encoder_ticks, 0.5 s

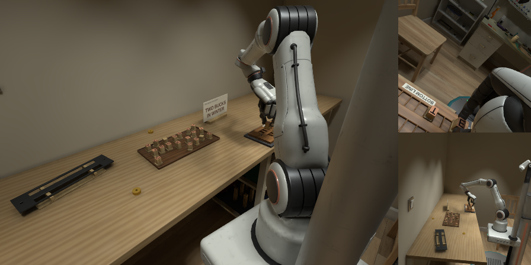R joints 32 27 84 -65 122 101, 429 -356 887, -1 1 -100, -99 -14 1, 5, tips 22 47 176, 23 84 179, 9 62 95, -14 59 85, -31 57 77. Torso joints 376. Base. Camera -101 355 1264, 75 -48 -46, -54 -84 -2
2416,2359,3007,1306,3434,3192,5,22,47,176,23,84,179,9,62,95,-14,59,85,-31,57,77,376,0,0,2048

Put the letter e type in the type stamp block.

2447,2383,2985,1296,3412,3183,0,22,51,175,23,80,177,9,62,96,-14,59,84,-30,58,76,376,0,0,2048
